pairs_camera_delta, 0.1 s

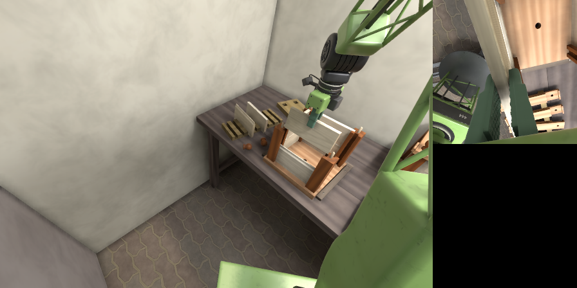R 323 -61 675, 0 70 71, 78 -45 45, 12. Base. Camera 723, 0 -70 -71

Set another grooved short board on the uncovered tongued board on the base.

position x=+0 y=+5 z=+5 grip=-12 | base forward=+0 left=+0 turn_left=+0.0
